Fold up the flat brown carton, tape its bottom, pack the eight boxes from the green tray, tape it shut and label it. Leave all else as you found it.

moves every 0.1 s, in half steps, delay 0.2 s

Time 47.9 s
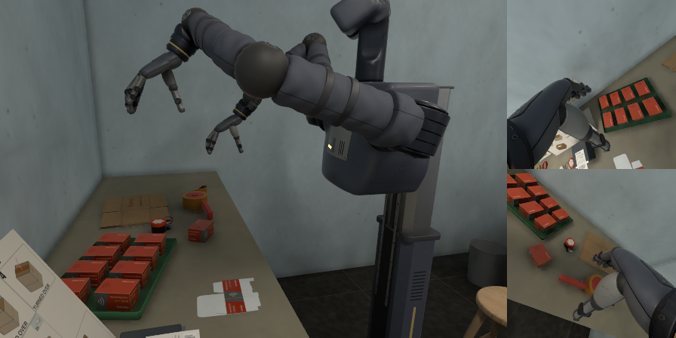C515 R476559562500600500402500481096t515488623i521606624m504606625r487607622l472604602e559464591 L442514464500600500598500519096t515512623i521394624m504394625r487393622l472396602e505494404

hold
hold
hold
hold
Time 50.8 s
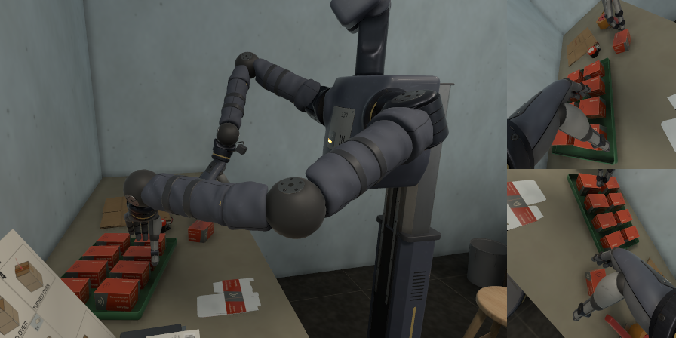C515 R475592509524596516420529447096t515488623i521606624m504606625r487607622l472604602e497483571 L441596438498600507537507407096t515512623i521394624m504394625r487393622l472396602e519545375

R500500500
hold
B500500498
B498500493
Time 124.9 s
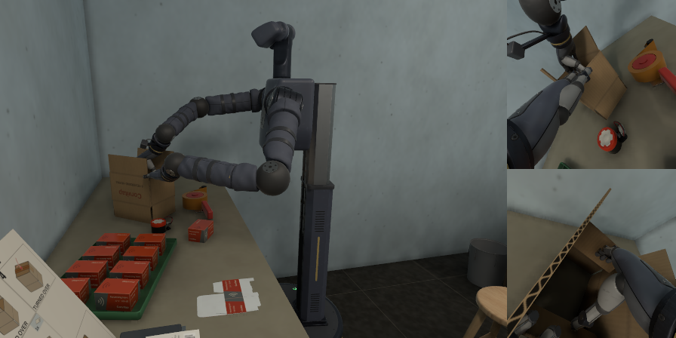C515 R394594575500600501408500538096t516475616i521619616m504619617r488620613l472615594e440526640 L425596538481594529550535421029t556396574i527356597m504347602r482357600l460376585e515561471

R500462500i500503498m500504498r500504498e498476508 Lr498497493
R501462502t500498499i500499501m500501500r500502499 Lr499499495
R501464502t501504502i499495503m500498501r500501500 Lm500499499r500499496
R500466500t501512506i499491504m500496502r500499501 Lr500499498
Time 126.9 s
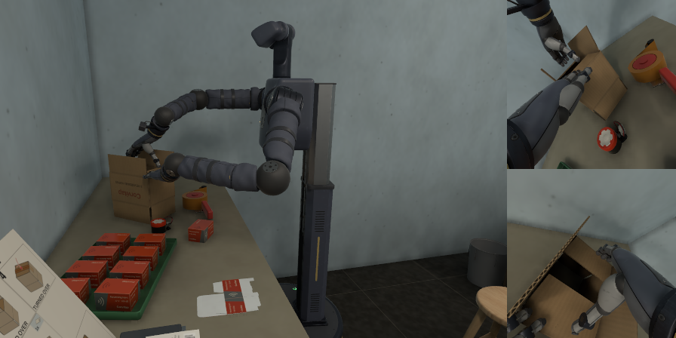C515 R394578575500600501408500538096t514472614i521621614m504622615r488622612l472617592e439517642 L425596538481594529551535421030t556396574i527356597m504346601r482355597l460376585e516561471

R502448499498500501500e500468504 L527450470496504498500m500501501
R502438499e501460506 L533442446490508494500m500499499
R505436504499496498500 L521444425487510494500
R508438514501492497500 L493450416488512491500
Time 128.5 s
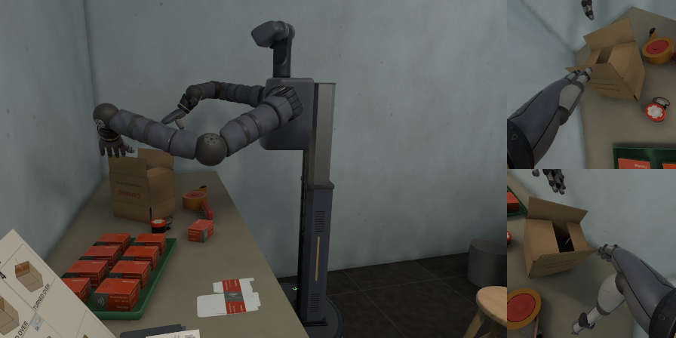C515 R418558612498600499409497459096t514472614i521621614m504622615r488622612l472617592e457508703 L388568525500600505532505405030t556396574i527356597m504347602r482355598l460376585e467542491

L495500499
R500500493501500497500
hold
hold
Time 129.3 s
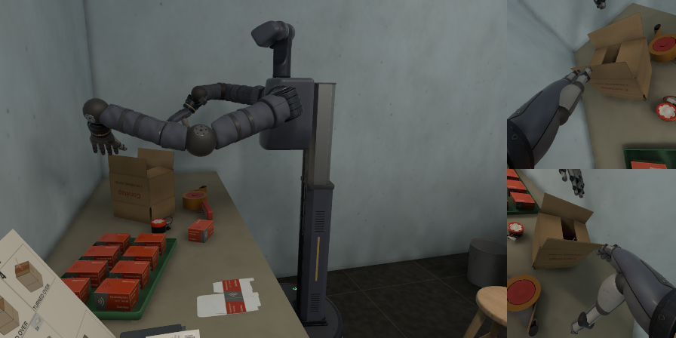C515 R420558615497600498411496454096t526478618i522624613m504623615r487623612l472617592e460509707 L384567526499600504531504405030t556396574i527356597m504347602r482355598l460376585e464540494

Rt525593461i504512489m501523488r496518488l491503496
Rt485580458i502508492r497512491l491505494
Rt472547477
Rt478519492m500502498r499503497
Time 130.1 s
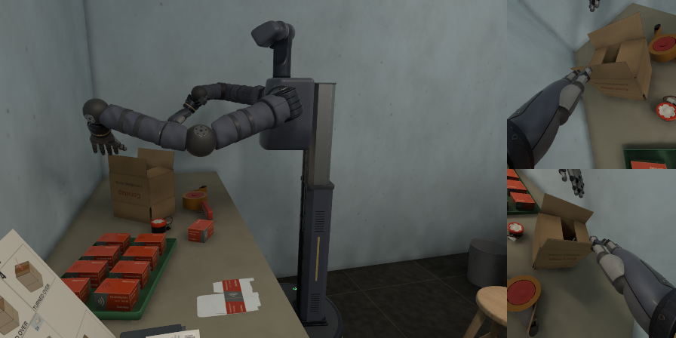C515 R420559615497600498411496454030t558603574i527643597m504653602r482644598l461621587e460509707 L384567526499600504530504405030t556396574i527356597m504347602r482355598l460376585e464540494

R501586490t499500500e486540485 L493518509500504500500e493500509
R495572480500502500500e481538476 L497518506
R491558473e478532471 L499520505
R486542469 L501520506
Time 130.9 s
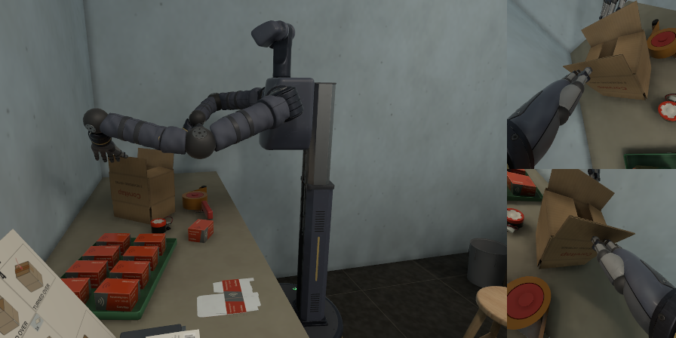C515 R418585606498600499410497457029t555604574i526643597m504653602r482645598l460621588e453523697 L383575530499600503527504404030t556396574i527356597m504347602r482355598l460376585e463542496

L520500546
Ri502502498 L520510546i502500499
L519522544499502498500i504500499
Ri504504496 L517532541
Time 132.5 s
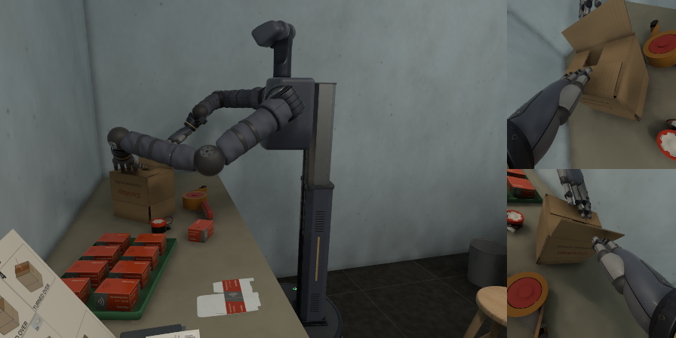C515 R421578612497600498410497457030t555604574i527644596m504653602r482645598l461621588e457520703 L391589547497600507527507404032t556396574i530355596m504343597r482354596l460376585e469555498

R480478458500504500500e469484455 Li496502502m501509510
R477490453 Li497501500r501502502
R476502451 Lm502508509
R475512454 Li498500499m503509509r501500500
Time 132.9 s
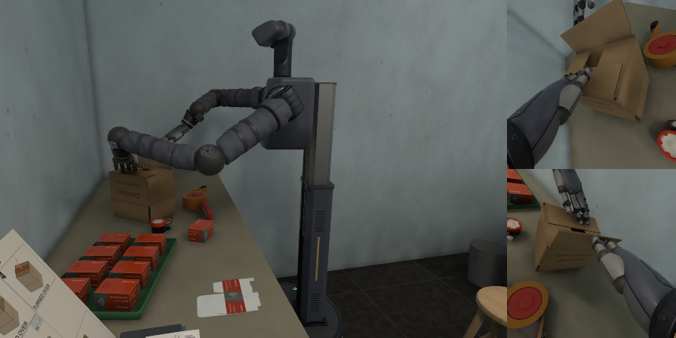C515 R417574604497600499409497459028t555604574i525641599m504653602r482645598l461621588e451517696 L391589547497600507527508404030t556396574i527357598m503345600r482355598l460376585e469555498

R477524458i503503497 Li498500498m503509510r501501500
R480534461i504503497 Li498500498m504509510
R481542467i505503497 Li499499496r500500499
R484550477i505502498e489522469 Li499498495m505509510
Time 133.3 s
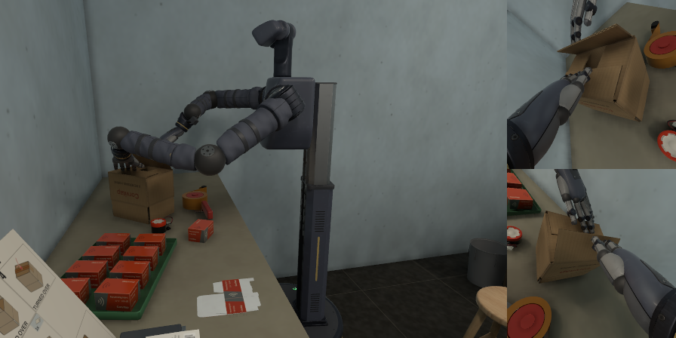C515 R413578595497600498409496459029t555604574i524642598m504653602r482645598l461621588e446521686 L391589547497600507528508404029t556396574i526358599m502346601r483356598l460376585e469555498

R490552487502500499500i504501499e493520481 L498506501490504494500i500497495m506510510
R495546496 L494484506491508496500i501499499
R496534500i499499501 L507482505496508498500i501501502m506510510
R499520503i497499501 L536502495510504501500i501502503
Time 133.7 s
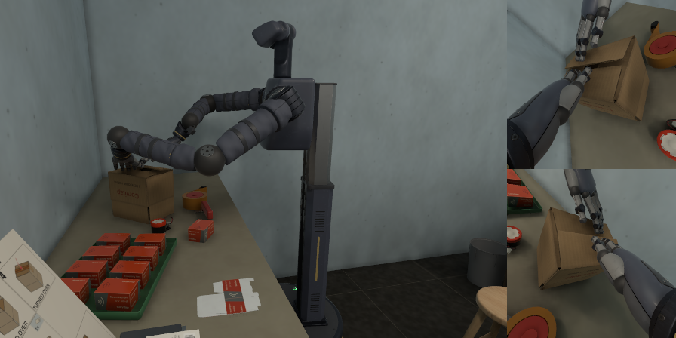C515 R411586592495600498409495460031t555604574i529645595m503655600r482645598l461621588e445524683 L391588547497600507527507404030t556396574i526355593m503347603r483356597l460376585e469555498

Rm501497504 L557520483521502504500
Ri498499501 L564528479524502505500e572538453
Rm501496506 L559530491524502505500e570534461
Rm502494507 L552532514525502504500m501503503
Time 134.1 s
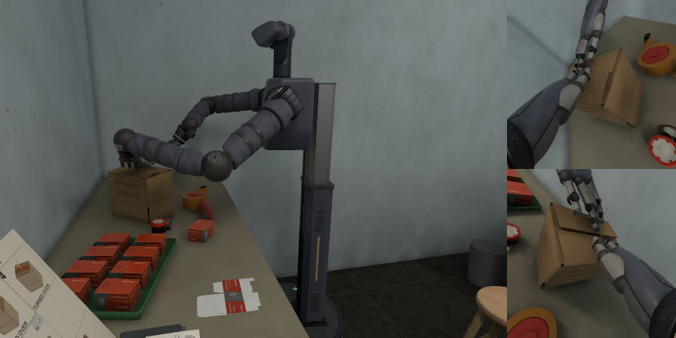C515 R411588592494600498409494460032t555604574i527644596m504657598r482646596l461621588e445526682 L399587547494598518524519405027t556396574i527357596m506352608r483356597l460376585e475558493

Ri500499502m502495506 L542532529524502505500m501502502
Rm502495506r501499502 L535534535521500504500m500501501
R501510502m502493508 L523538528518498503500
L514544520515496503500m499500500r501500500
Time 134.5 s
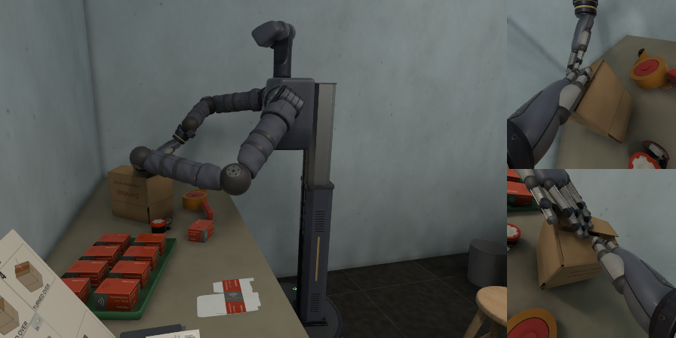C515 R411588592494600498409494460032t555604574i527644596m504656598r482646597l461621588e445526682 L409593551490593536523537410026t556396574i527357597m507352608r482355597l460376585e489567488

Ri500498502m502493508r501496504 L506540510510496501500m500499499r500502503
Rm502492509r501496504 L503528505502498499500m500499499l500501500
Rm503492509r501497503 Li500501501r501503505l500501501
Ri500500499m503492509r500500499 Li500501502
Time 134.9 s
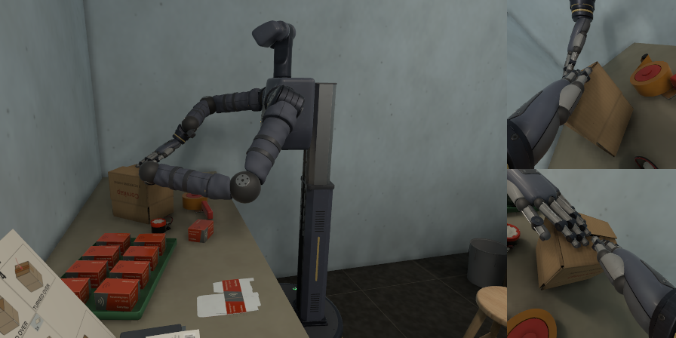C515 R411588592494600498409493460030t555604574i527643598m504655600r482644599l461621588e445526682 L412599555485587547524549416030t556396574i527356595m505346601r482353595l460375583e496574490

Rm503492509
Li500502503m500503503r501504505l500501501
R503512501i500501500 Li500502502r501505506l500501500
R526484494i500501500m503492508r500501500 Lm500503504l501501501
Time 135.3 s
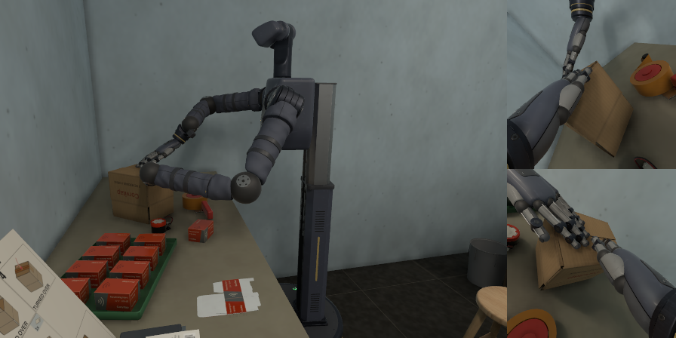C515 R411588592493600497409493460030t555604574i527643597m504655600r483644598l461621588e445526682 L412599555485587547524549416031t556396574i527355595m505346601r482354596l460376584e496574490

R560442484 Li500502502r500502502l500501499
R581422471504498491500m502493506e487450478 Li500503503r500506505
R590426464506496487500m499503497 Lm499502503r499502501l500500498
R597462455508496486500m498506494 L501516497m499502502r500501500l500499497
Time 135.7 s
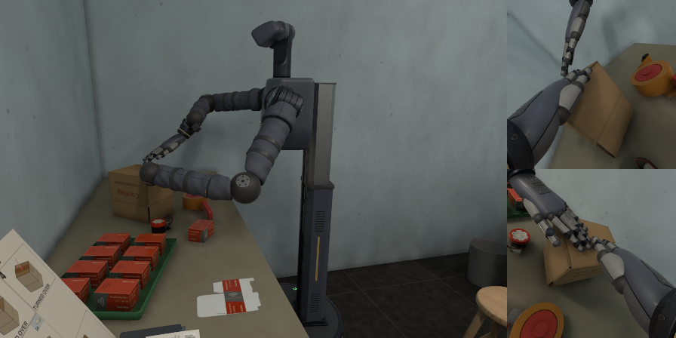C515 R422578588497600498409496459026t555604574i527644597m507647609r482645597l461621587e444521680 L412598555485587547524549416030t556396574i527356596m505346602r483355598l460378586e496574490

R601502448509498483500m498506494 Li500502503r500501500l500498496
R605528441509498483500e482516406 Li500503504r500501500l500498495
R604536437507498484500e487518399 Li500503504r500502500l499497494
R603542438507498484500 Lm500503503r500502500l499498496
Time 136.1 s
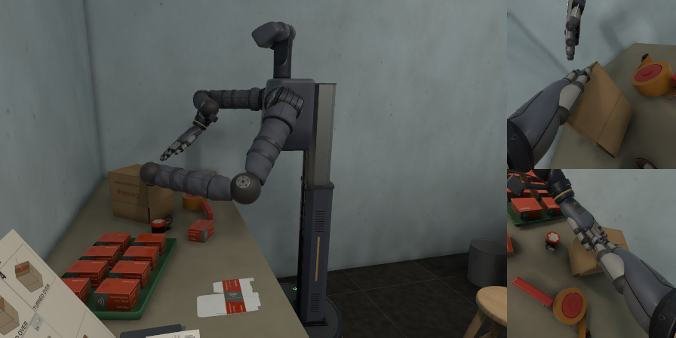C515 R445575577508600504410509458029t555604574i527644597m505653603r482645597l461622587e440519664 L412599555485587547524549416030t556396574i527356596m504346601r483355598l460376584e496574490

R595550440507498484500l500500499 Li500503504r500504501l500501502
R551570449507496484500l500501498 Li500503504r500502500l501503505
R498594462507496484500 Li501503503m500504505r499503502
R455606478505498485500e510550494 Li501504505l500501502
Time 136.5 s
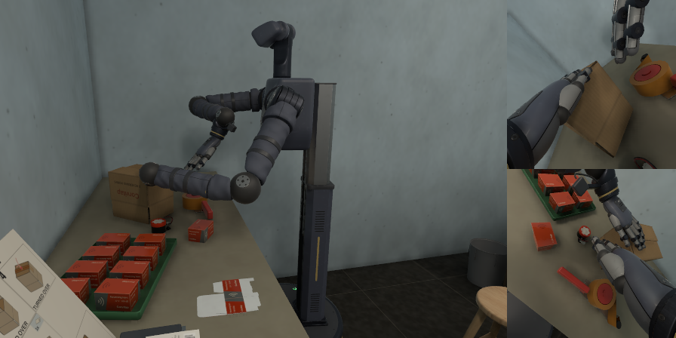C515 R464587564519598510412521457029t555604574i527644597m505653602r482645597l461620588e440528643 L412599555485587547524549416031t556396574i526355595m504346600r483355594l460375582e496574490

R429606490505498488500e509542507 Lm500505505r499502503l500502502
R441574498503500494500 Lr499502503l501502503
R473530502501500497500 Li500504504
Li500504504r499502504l501503503
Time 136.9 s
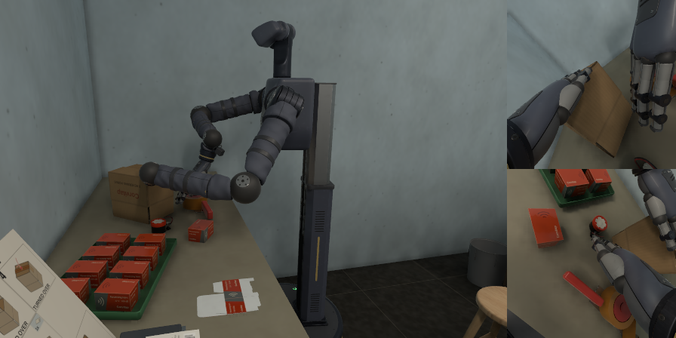C515 R454608561528595515415531457029t555604574i527644597m505653602r482645597l461620588e442537642 L412599555485587547524549416030t556396574i527356596m504346601r483355595l460376583e496574490

R497500502 Lm500505506r498502504l500501501
Li500504504r498503504l500501501
Li500505504l500503503
R497502499 Lr499503504
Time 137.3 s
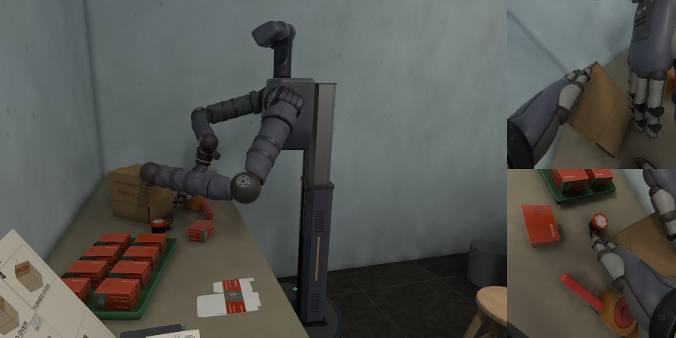C515 R453608561528595514415531457029t555604574i527644597m505653602r482645597l461621588e442538643 L412599555485587547524549416030t556396574i527356596m504346601r482355597l460376584e496574490

R495502499 Li500505505r499503504l501503503
Li500505504
Lr499502503l501503503
Ll501503504
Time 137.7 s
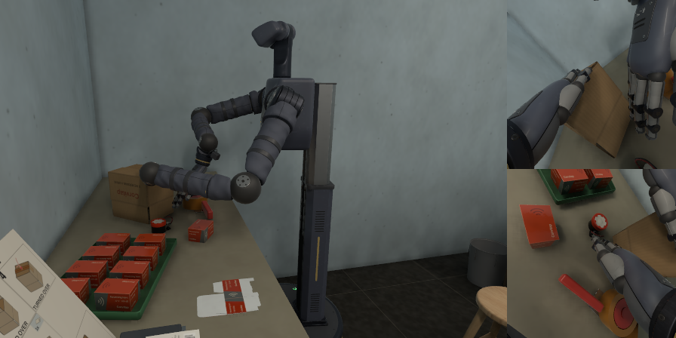C515 R453608561528595514415531457029t555604574i527644597m505653602r482645597l461621588e442538643 L412598555485587547524549416029t556396574i527357596m504347602r482355598l460377585e496574490

Li500504504l501502503
Rl499502497 Li500504505r499504504l501503503
Rt503499501i500499501l499503497 Li501503505r500505505l501502503
Rt518484510i498491509m499495505r500498502 Li500504506m500504504r500504504
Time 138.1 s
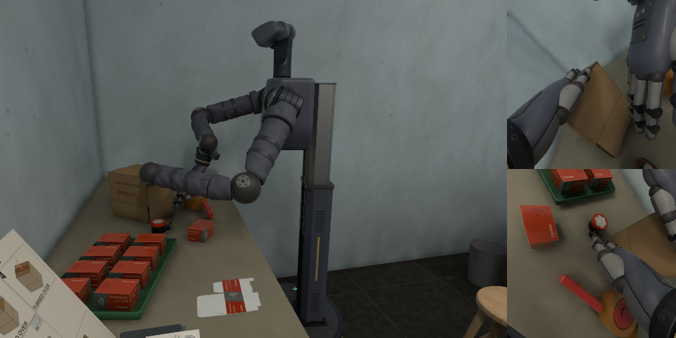C515 R453608561528595514415531457029t555604574i527644597m505653602r482645597l461621588e442538643 L412598555485587547524549416029t556396574i527357596m504347602r482355598l460378586e496574490

Rt522456528i497480517m499482514r501491509l501499501 Lr499501501l501502502
Rt502427543i496472521m499469518r503482515l504495506 Lr499502501l501505505
Rt460412541i496474517m500467515r504472519l509487513 Li500504505l501504504
Rt441426521m500476509r504474514l510485513 Lr500502502l500502502
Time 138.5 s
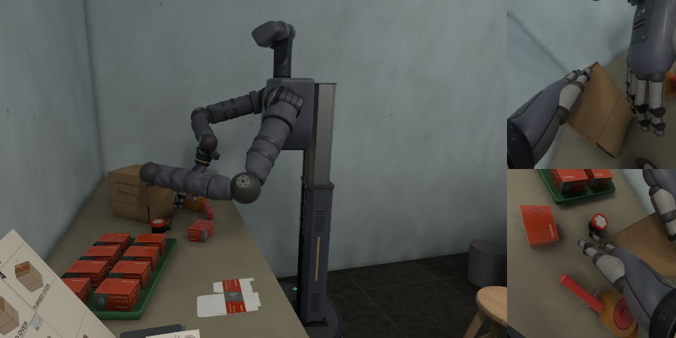C515 R452608561528595514415531457044t576576593i524629611m504640613r483639604l461621587e442538643 L412598555485587547524549416029t556396574i527357597m504347602r482355598l460377586e496574490

Ri499491504m500485504l507489509 Lr500503503
Rt478481497r501491503l503494504 Li500504504m500503504l500501501
Rt492494498i500498501m500496500 Lr500502503
Rt500498500i500498501r500499500 Lr500501502
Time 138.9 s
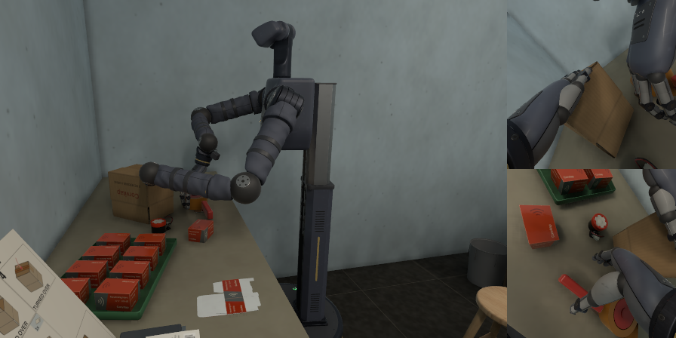C515 R452608561528595514415531457096t519490624i521607624m504608625r488609621l471604602e442538643 L412598555485587547524549416029t556396574i527356597m504347602r482356598l460377585e496574490

Rt498498499i500496501m500486501r499492501l501491505 Lm500503503r501502503
Rt499498499i501486504m500483501r499483503l496491504
Ri502483504m499486502r497483503l497485506
Ri503483503m499484499r497483501l497485504 Lr501502502
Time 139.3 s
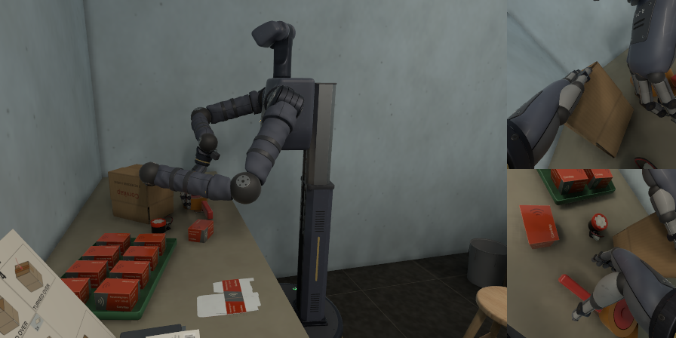C515 R452608561528595514415531457096t516486622i521600626m504595626r487599623l472593608e442538643 L412598555485587547524549416030t556396574i527356596m504346602r482355597l460377585e496574490

Ri501483501m499484498r499483500l498487503 Lm500504504
Ri499483500m500485498r501484499l498489502
Ri498483499m501488499r502484498l500491501 Li500505505
Ri499483498m501488499r502484496l500496500
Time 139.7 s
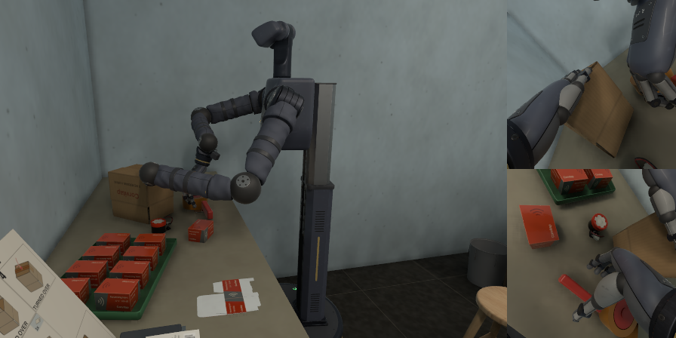C515 R452608561528595514415531457074t515487623i523577629m503575625r485576624l468576612e442538643 L412598555485587547524549416029t556396574i527356596m504347602r482355597l460377585e496574490

Ri499484496m501488498r502485496 Ll500502502
Ri499485496m500488497r501487496l500499500 Li500505506
Ri499489496m500488497r501488497l501496500
Ri499492496m501489496r501491497 Lm500503504
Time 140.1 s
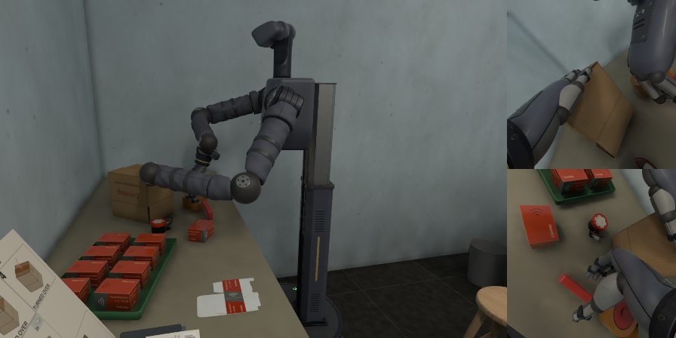C515 R452608561528595514415531457059t515486622i522558626m504562623r487559620l468572612e442538643 L412598555485587547524549416029t556396574i527357596m504347602r482355597l460377585e496574490

Ri499495497m501490496
R498518501i500496497l501499499 Lr500502503
R499544503l501499499 Ll500502503
R501556502i500499499l501498499 Lm500503503
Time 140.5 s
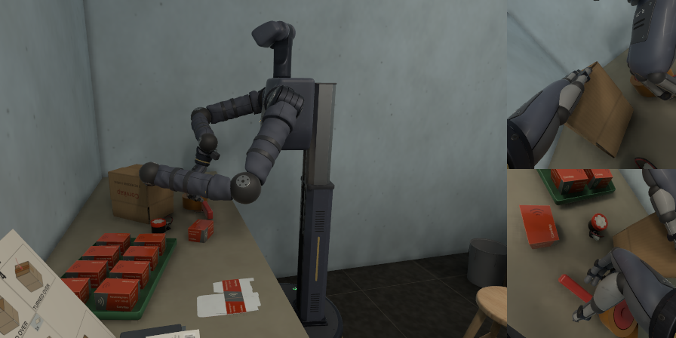C515 R452610561528595514415531457046t516486622i520546621m505547618r488548617l469567612e442538643 L412598555485587547524549416030t556396574i527356597m504346602r482355597l460377585e496574490

R499554503498500501500l502496499 Lr500504504
R498548501l502495499 Ll501503503
R498540501l502496499e506514494 Ll501504504
R499532498l501497498 Lr500502502l501503503
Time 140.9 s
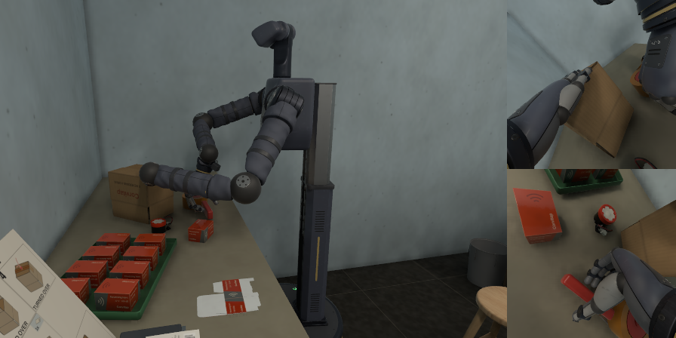C515 R453621562527595514415531457045t515486622i520545620m505546618r488548616l471563611e445545643 L412598555485587547524549416029t556396574i527356597m504347602r482355598l460377586e496574490

R500530500l501498499 Lm500503503l500502502
R504524502 Ll500502501
R510512506 Lr500502502
R511506507 Li499505505
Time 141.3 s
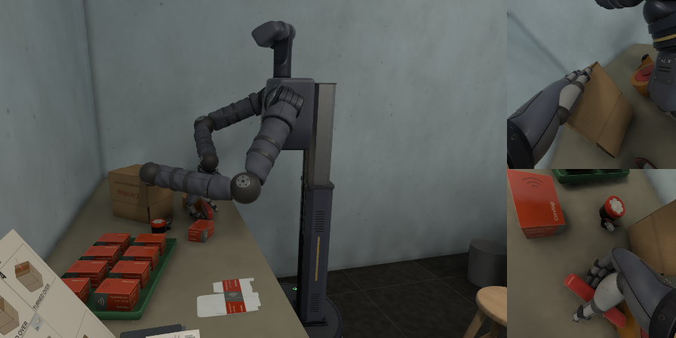C515 R453627562527595514415530457044t515486622i520545619m505546618r488548616l472560609e446548642 L412598555485587547524549416029t556396574i527357597m504347602r482355598l460378585e496574490

Ri500501501m500501501 Ll500503503
Ri500502501m500502502 Ll500502503
Ri500503502 Li500505505r501502502
Rt500503501m499503502
Rt499523502i500504502m499503502
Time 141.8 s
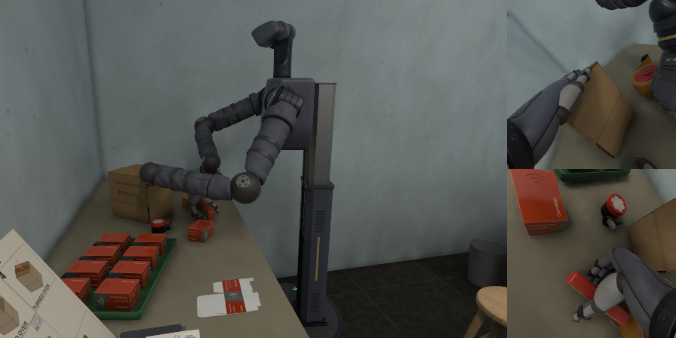C515 R454627562527595513415530457044t515486622i520545619m505546618r488548616l472560610e446548642 L412598555485587547524549416029t556396574i527357597m504347602r482355597l460377585e496574490

Rt499534503i500504502 Ll500502502
Rt500538501i501504503
Rt499536496i501504503m500502501
Rt498536492i501503502m501500500
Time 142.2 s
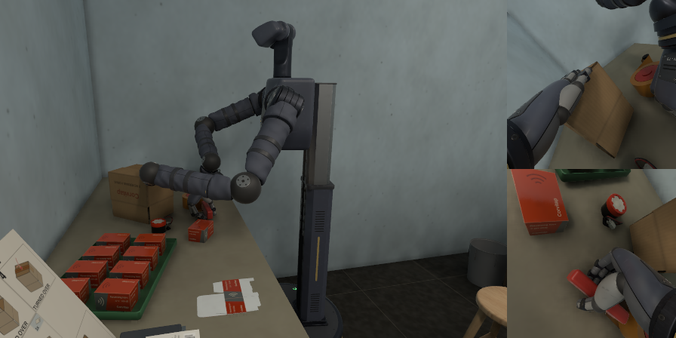C515 R455627562527595513415530456022t515509625i520546620m504547619r488548616l472560610e446548642 L412598555485587547524549416029t556396574i527357597m504347602r482355597l460377585e496574490

Rt500534488i501503501m501498498 Ll501502503
Rt500529490m501497498 Li500505506m501502503r500502503
Rt501524493i500501501
R497510499t502519495i499498500m500499499 Ll501502502
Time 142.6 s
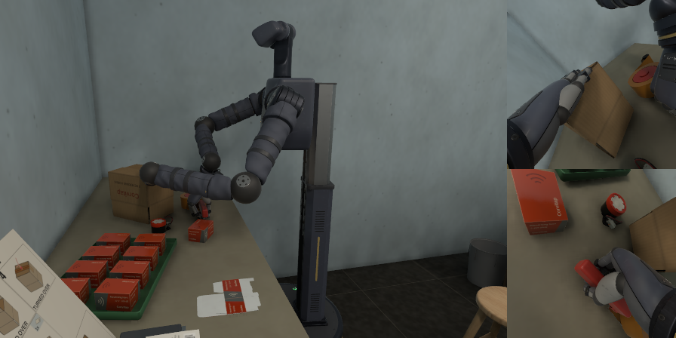C515 R455627563527595514415531457000t514536623i521548620m505546618r488548616l472560610e446548642 L412598555485587547524549416029t556396574i527357597m504347602r483355597l460377585e496574490

Rt503514497i499494499m499499499 Lr500502502l500501502
Rt505507500i499493499 Li500505505
Rt506501501m500499500 Lm500503503
Rt501497500i500497499m500498498r500498498 Ll501503503
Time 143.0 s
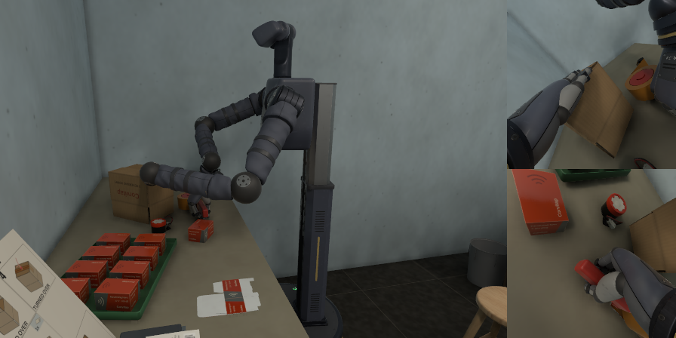C515 R455627563528595514415531457000t513536624i521548621m505547618r488548617l472560610e446548642 L412598555485587547524549416030t556396574i527356597m505346602r483355597l460377585e496574490

Rt502484500i500494496m501491492r501491493l504490496 Ll501504504
Rt504482499 Ll500503503
Rt505478499m500494493r502492493l503491496 Ll500502502
Rt503483499m500497495r502494493l504495496
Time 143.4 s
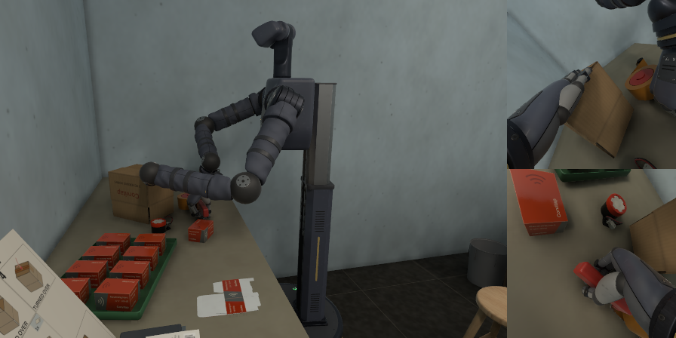C515 R454627563527595514415531457001t515526625i520544619m505540613r488542612l474554607e446548642 L412598555485587547524549416029t556396574i527356597m505346602r483355597l461377585e496574490

Rt498489499i500499499m500498495l503496497 Li499505506
Rt495500500i500498498m500498495r501496496l503496496
Rt496507500m500499495r501496496l502497497
Rt498509501m500499496r500496496l502497496
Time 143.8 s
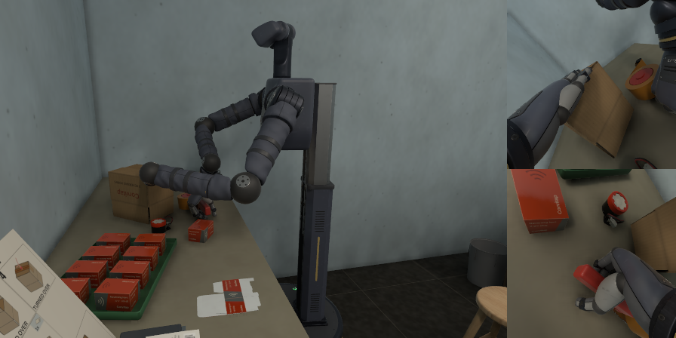C515 R455628563527595514415531457017t516506624i520540616m505536605r491536605l477546603e446549643 L412598555485587547524549416030t556396574i527356597m505346602r483355597l460377585e496574490

Rt499510500m500500495r500496495l502497497
Rt500512500r500496495 Lr499502502
Rt499510500m501500495 Ll499502502
Rt500507501m501499494l502498500
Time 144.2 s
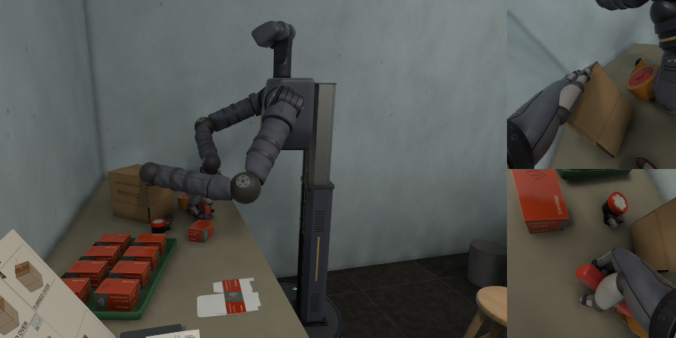C515 R455628563527595513415530456005t514517624i520539615m505536600r491533602l477544600e446549643 L412598555485587547524549416030t556396574i527356597m505346602r483355597l460377585e496574490

Rt501505501m501498493
R497490499t502501501m501496493l501498501 Li500506505m500503503r500502503l500502502
R497474499
R498474501
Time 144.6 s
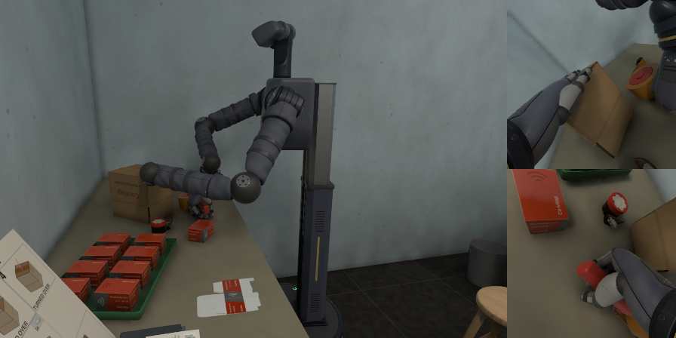C515 R455627563528595513415531456003t514520626i520539615m506537599r491533601l478544602e446548643 L412598555485587547524549416030t556396574i527356597m504346602r482355597l460377585e496574490

R498486501503500501500t499494498m499498501l500501498
Rt498488498m498498504l500505500 Li500504505r500503503l500502503
Rt498488498l499506500
Rt499493499m500500501r500499500l500503499 Lr500503502
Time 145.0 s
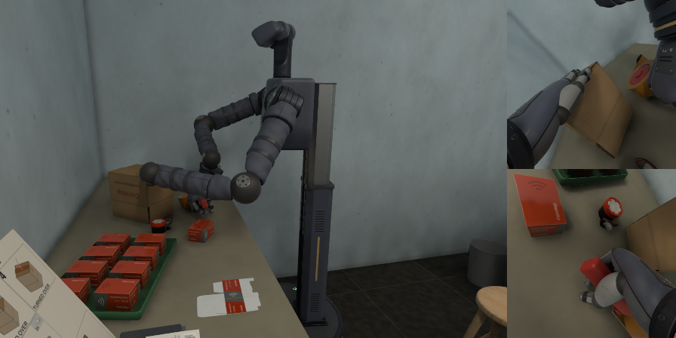C515 R455624563527595514415530456007t514514624i520539615m505534599r491531600l477546601e445547643 L412598555485587547524549416029t556396574i527357596m504347602r482355598l460377585e496574490

Rt501496500i499498497m501501499r500499500l501498499 Li500506506m500503504
Rm501501498r500500499
Ri499498497r500500499l501497500 Lr500503503l501503503
Rt500499500i500498496l501498500 Li500506507m500503503r500503504
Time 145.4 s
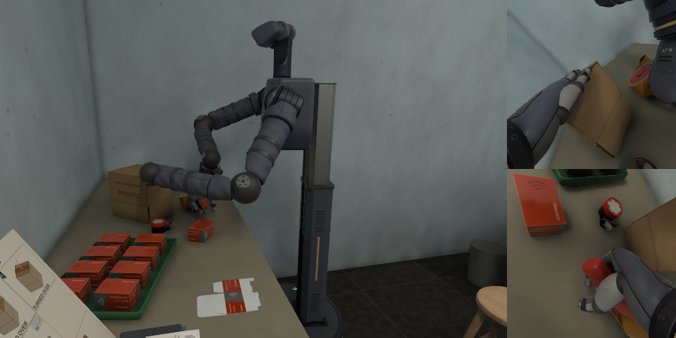C515 R455624563527595514415531457015t514506624i519537612m505534599r491531600l477547601e445546643 L412598555485587547524549416029t556396574i527357597m504346602r482356597l460377585e496574490

Li500505506m500502502l500502502
Ri500498496l502498499 Li500506507m500503503l500502501
Ri500498496l502497499 Li500506506r500502502
Ri500498496l503496498
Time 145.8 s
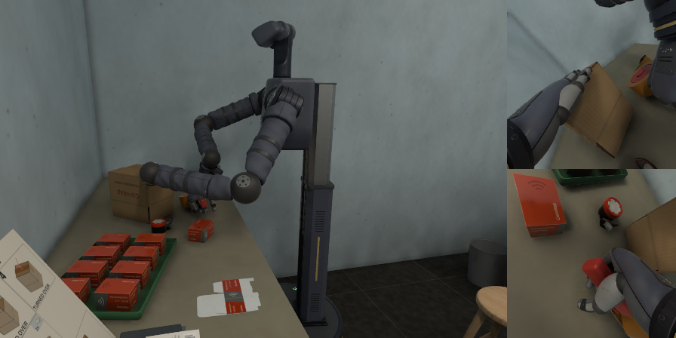C515 R455624563527595514415531457014t514505624i519535608m506535598r491531600l477546601e445546643 L412598555485587547524549416029t556396574i527357597m504347602r482356598l460377585e496574490

Ri500499496 Ll500502503
Ri500499496 Ll500502502
R500500500i500499496l501498498 Ll500502503
Rt501500500i500499495l501499498
